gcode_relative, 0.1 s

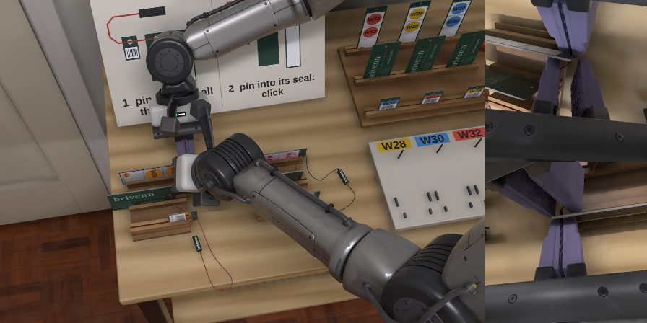R 361 -81 31, 0 63 -78, 100 1 0, 1. L 361 -34 37, 34 -36 -87, -93 3 -38, 16. Base. Camera 360 378 884, -9 -45 -89, -98 17 2

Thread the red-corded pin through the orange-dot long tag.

T1 G91 G1 X-0.2 Y-0.8 Z-0.1 A0.0 B0.0 C0.0 S0.0
T2 G91 G1 X0.0 Y0.0 Z0.0 A0.0 B0.0 C0.0 S16.6
